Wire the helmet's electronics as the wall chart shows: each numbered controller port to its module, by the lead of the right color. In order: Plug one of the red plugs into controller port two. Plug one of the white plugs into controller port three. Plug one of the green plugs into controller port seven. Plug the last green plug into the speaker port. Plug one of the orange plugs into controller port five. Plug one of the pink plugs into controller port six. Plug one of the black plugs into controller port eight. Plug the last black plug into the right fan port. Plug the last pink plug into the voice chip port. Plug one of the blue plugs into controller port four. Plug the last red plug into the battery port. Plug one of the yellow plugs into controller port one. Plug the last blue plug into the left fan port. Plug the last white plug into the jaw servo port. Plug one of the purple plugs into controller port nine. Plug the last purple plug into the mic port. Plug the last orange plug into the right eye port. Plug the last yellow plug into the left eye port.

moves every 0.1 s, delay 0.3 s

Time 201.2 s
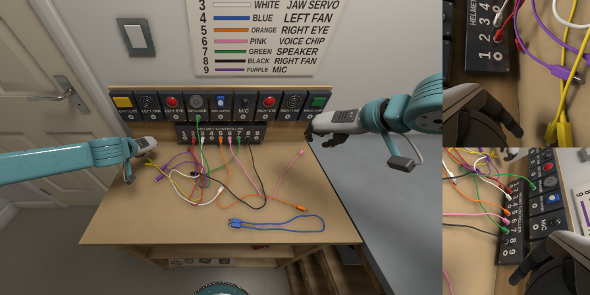C546 R568570326524591534417500556012t515528624i516566625m506543574e632530251 L425610349453579539436500423011t515472624i516434625m506457574e380546268 E500546

L501507499
L503504493
L505501489
L506500489
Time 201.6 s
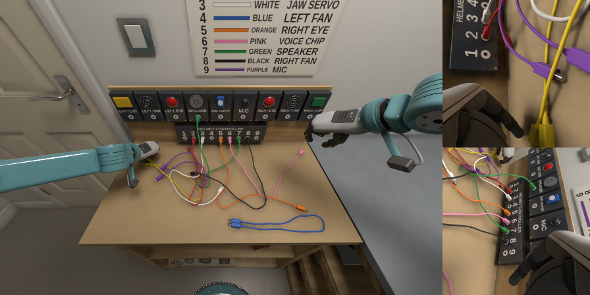C546 R568570326524591535417500556012t515528624i516566625m506543574e632530251 L426615349453579539436500423011t515472624i516434625m506457574e381549268 E500546

L507501492
L505501496
hold
hold
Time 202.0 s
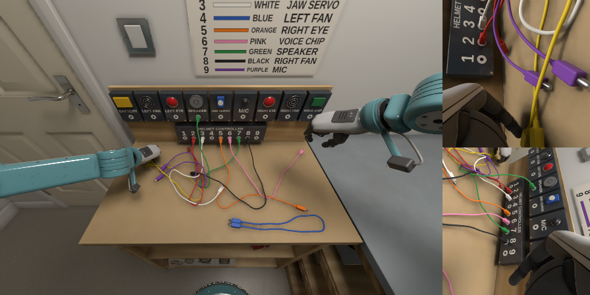C546 R568570326524591535417500556012t515528624i516566625m506543574e632530251 L428615346453579539436500423011t515472624i516434625m506457574e380550268 E500546

hold
Lt500498500
Lt500496500i500503500
hold
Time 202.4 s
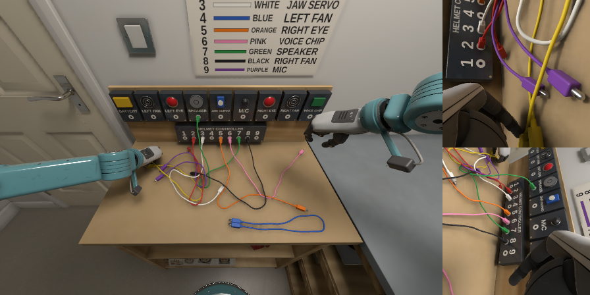C546 R568570326524591535417500556012t515528624i516566625m506543574e632530251 L429616345453579539436500423011t515472624i516434625m506457574e381550268 E500546

Lt500496500i500503500
Lt500496500i500503500
Li500503500
Lt500496500i500504500
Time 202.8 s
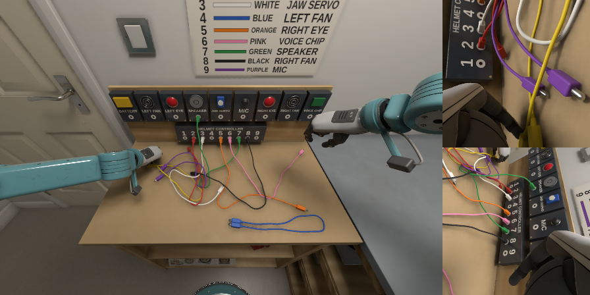C546 R568570326524591535417500556012t515528624i516566625m506543574e632530251 L429616345453579539436500423005t515467624i516437625m506457574e381550268 E500546

Lt500496500i500504500
Lt500498500i499500500
Lt501491497i501509497m500500499
Lt502481492i503519492m500500497
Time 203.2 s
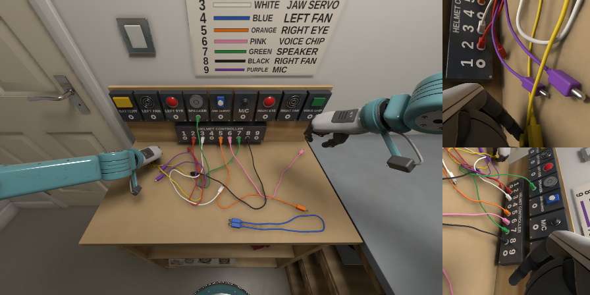C546 R568570326524591535417500556012t515528624i516566625m506543574e632530251 L429616345453579539436500423001t515464625i516440626m506457574e381550268 E500546

Lt503474488i505527488
Lm500500497
Lt503475489i505526488m500500497
Lm500500497
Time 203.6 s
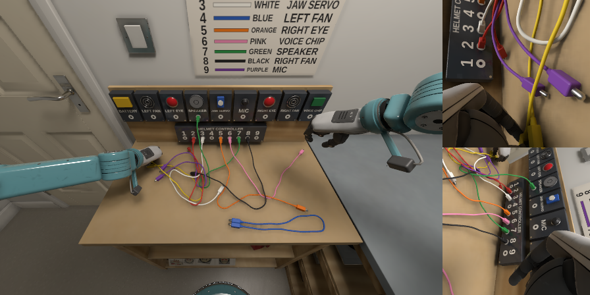C546 R568570326524591535417500556012t515528624i516566625m506543574e632530251 L429616345453579539436500423000t515462624i516441625m506456572e381550268 E500546

Lm500500497
hold
Lm499505500
hold
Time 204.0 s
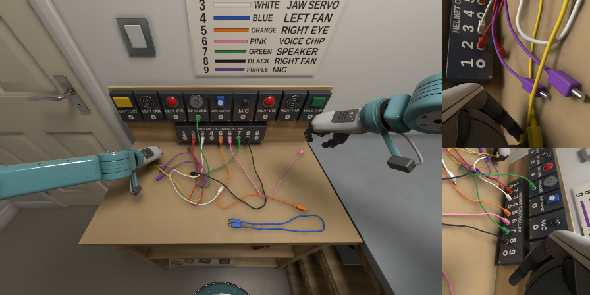C546 R568570326524591535417500556012t515528624i516566625m506543574e632530251 L429616345453579539436500423000t514462624i516442625m506456568e381550268 E500546

hold
Lm500503502
Lm500503503
Lm500503503
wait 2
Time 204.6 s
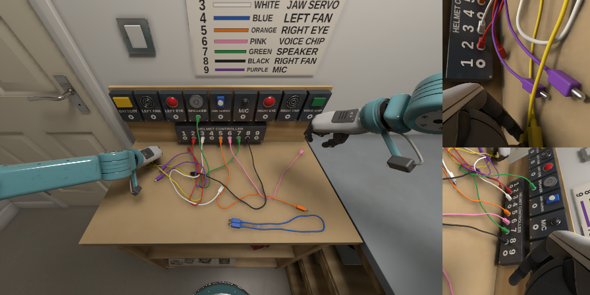C546 R568570326524591535417500556012t515528624i516566625m506543574e632530251 L429616345453579539436500423000t514462624i516442625m506463571e381550268 E500546

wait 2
L500491499
L499480497500499500500
L497467490500494500500e494484496
L494462480500488500500e493483494
L491471465500478501500e496491496
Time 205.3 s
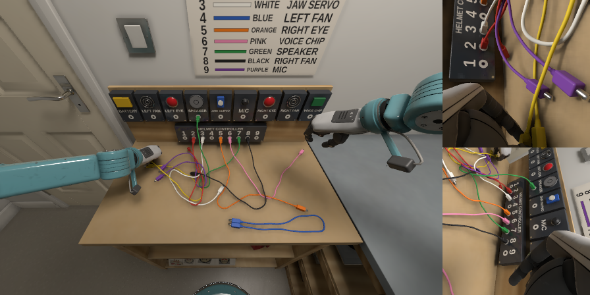C546 R568570326524591535417500556012t515528624i516566625m506543574e632530251 L428612344453579539436500423000t514462624i516442625m506464572e380548267 E500546

L489486454500469501500e501501502
L489497449500465500500e507509508
L491504450500465500500e511512513
L495507459500471501500
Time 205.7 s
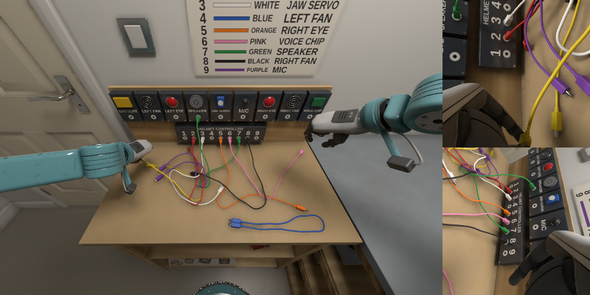C546 R568570326524591535417500556012t515528624i516566625m506543574e632531251 L425600330443579524461500408000t514462624i516442625m506464572e378544266 E500546

L499509469499479501500
L501511474499482501500e512510513
L501512475499483500500e516489521
L501518473499481500500e522474529
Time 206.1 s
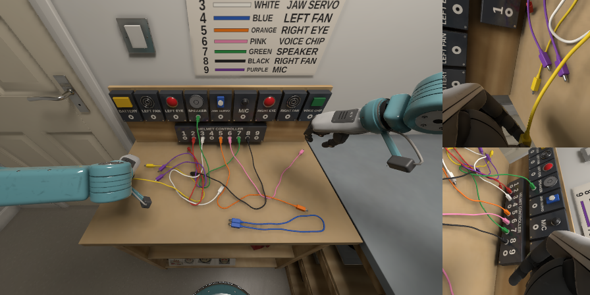C546 R568570326524591535417500556012t515528624i516566625m506543574e632530251 L422603310439579497505500400000t514462624i516442625m506464572e382549270 E500546

L499523471500479501500e527477530
L498523479500484501500e523490521
L499519490500492500500e513499511
L500511497
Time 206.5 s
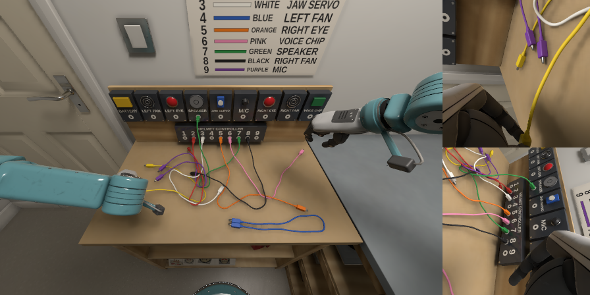C546 R567570326524591535417500556012t515528624i516566625m506543574e632530251 L422611298441579481531500405000t514462624i516442625m506464572e390543280 E500546

L500504499499499500500
hold
hold
Lt503480492i504521491
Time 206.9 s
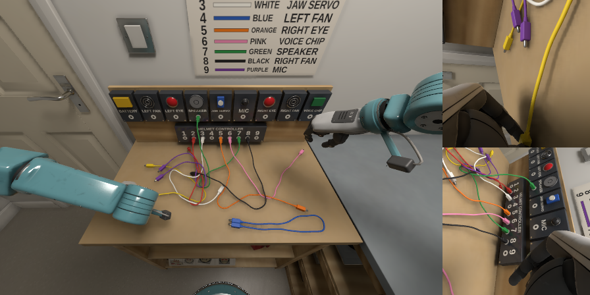C546 R568570326524591535417500556012t515528624i516566625m506543574e632530251 L422615296442579478536500407000t514462624i516442625m506464572e394543283 E500546

Lt501492497i501508497
Lt500501500i500499500
Lt500501500i500499500
Lt500501500i500499500
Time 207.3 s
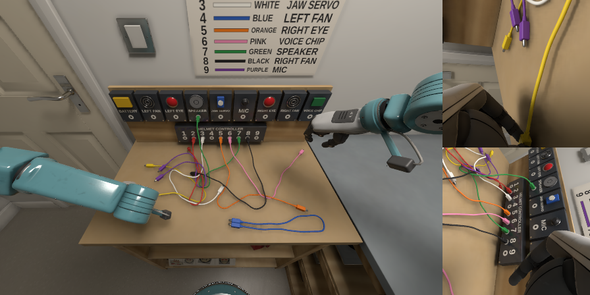C546 R568570326524591535417500556012t515528624i516566625m506543574e632530251 L422615297442579478536500407000t514463624i516442625m506464572e394543283 E500546

Lt500502500i500498500
Lt500506500i500495500m500499500
Lt501507500i500494500m501498500
Lt501505500i499497500m501496503
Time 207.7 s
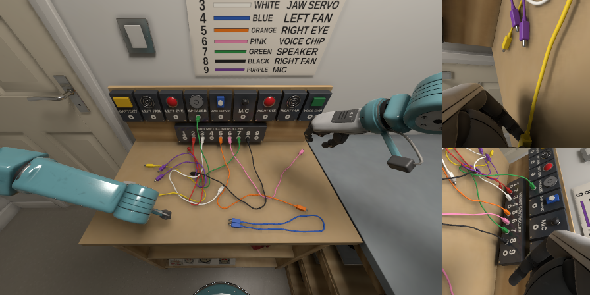C546 R568570326524591535417500556012t515528624i516566625m506543574e632530251 L422615297442579478536500407000t514465624i516439625m506464572e394543283 E500546

Lm500496502
Lm500497500
Li500501500m500497499
Lm500498500
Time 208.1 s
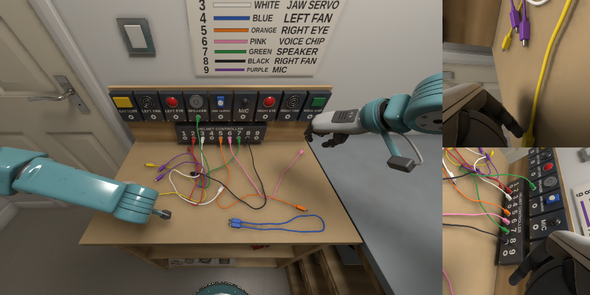C546 R568570326524591535417500556012t515528624i516566625m506543574e632530251 L422615297442579478536500407009t514471624i515434625m506461574e394543283 E500546

L500499500
Lm500499501
Lm500499501
Lm500499501
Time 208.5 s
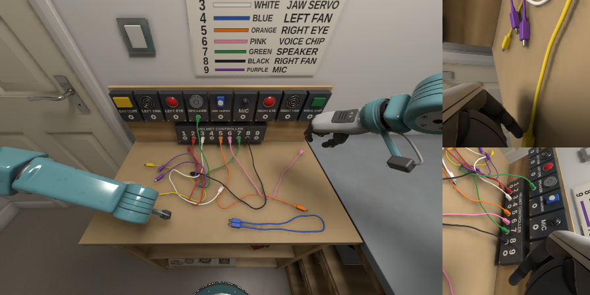C546 R568570326524591535417500556012t515528624i516566625m506543574e632530251 L422615297442579478536500407010t514471624i515434625m506458573e394543283 E500546

L500495500m500499501
L500490500
L500482500
L500477500e497480500
L500479500e498481500
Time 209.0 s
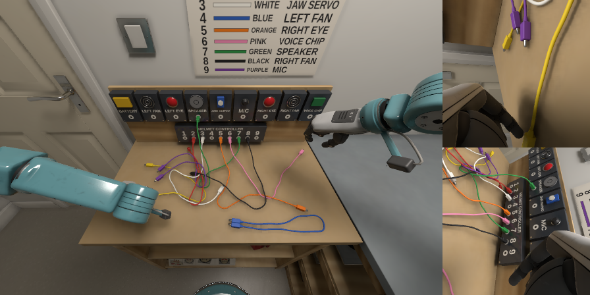C546 R568570326524591535417500556012t515528624i516566625m506543574e632530251 L422613297442579478536500407011t514471624i515435625m506457574e393542283 E500546

L500486500500500500500e500487500
L500494500
hold
hold
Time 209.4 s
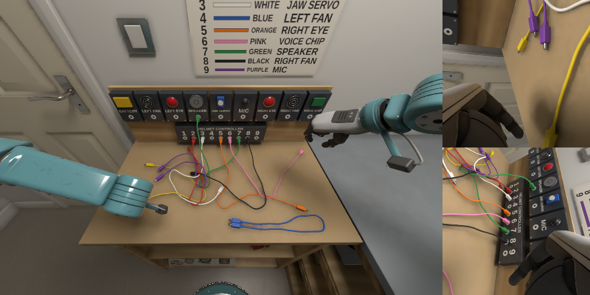C546 R568570326524591535417500556012t515528624i516566625m506543574e632531251 L422605297442579478536500407011t514471624i515435625m506457574e392535282 E500546

R490503499500493500500 L502494508500506499500
R477507497500485500500 L505487519501514498500
R459512495500473500500 L507478532501524496500
R445517494500463500500 L509471541501532494500
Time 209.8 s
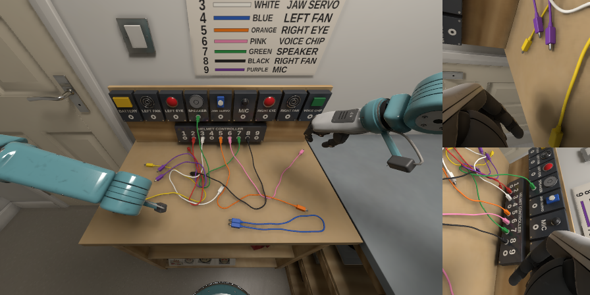C546 R566571326522591535415500553012t515528624i516566625m506543574e632531252 L422603298442579480533500405011t514471624i515435625m506457574e392534282 E500546

R438519494500459500500e479501540 L510466542500537493500e470475463
R437519495500458500500 L511464537499539493500e466487456
R438518496500457501500 L510463527498540493500e467498452
R437519496500457501500 L508464518497540493500
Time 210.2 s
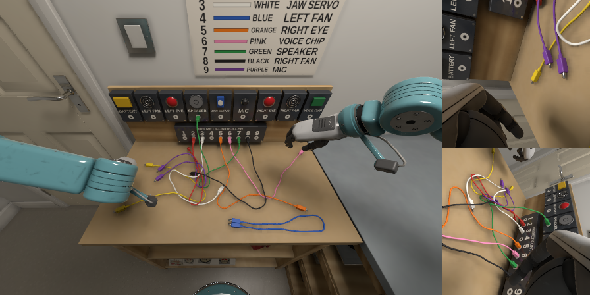C546 R544577324504591542400501507012t515528624i516566625m506543574e625531264 L426592314445583505490499400011t514471624i515435625m506457574e383524272 E500546

R437519497500457500500 L508466510497538493500
R438519497500458500500 L508468505497534494500
R443523497500462501500e437521536 L506476502498525495500
R452526497501468501500 L504485502499516496500
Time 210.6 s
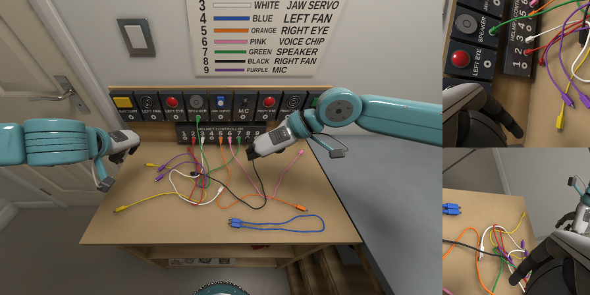C546 R516585322478591535415501447012t515528624i516566625m506543574e607537285 L431577324462588528438498422011t514471624i515435625m506457574e372523254 E500546

R472525498501481500500 L502493501500508498500
R491520499
R500511500
hold
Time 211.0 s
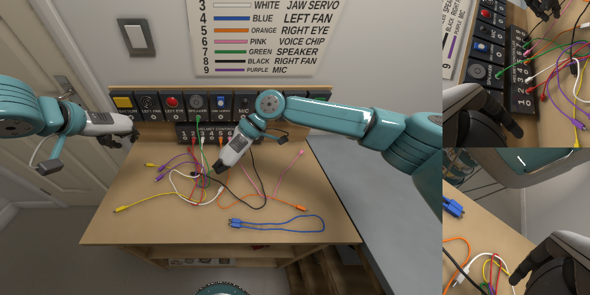C546 R496594320465591522446500416012t515528624i516566625m506543574e584546297 L433570325475590534420500441011t514471624i515435625m506457574e370524248 E500546

hold
R501500501500500500500
L501500500
R501503500
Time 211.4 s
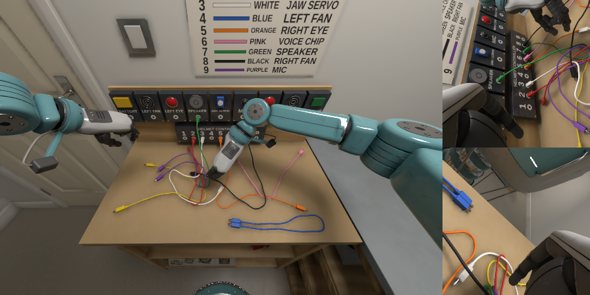C546 R496598320465591522448500415012t515528624i516566625m506543574e583548297 L433570325475590535419500441011t514471624i515435625m506457574e370524248 E500546

R501507498
R502513497
R503520496
R504524496e503510497
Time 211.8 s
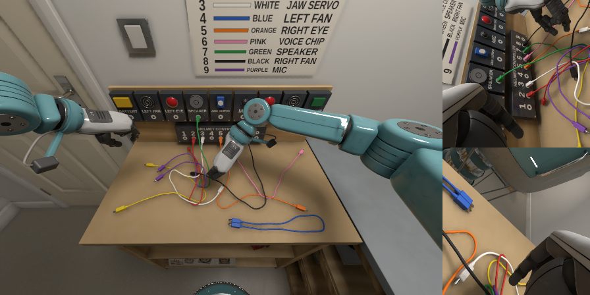C546 R496599320465591522448500415012t515528624i516566625m506543574e583548296 L433570325475590535419500441011t514471624i515435625m506457574e370524249 E500546

R503524497e501510498
R502520499e500509498
R500513500
R500507500
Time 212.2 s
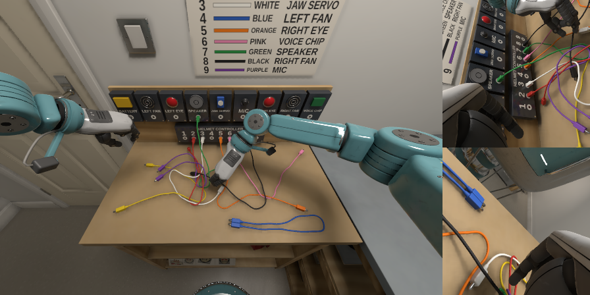C546 R497608318465591522448500415012t515528624i516566625m506543574e584553295 L433570325475590535419500441011t514471624i515435625m506457574e370524249 E500546

R500503500
hold
hold
Rt500503500i500497500
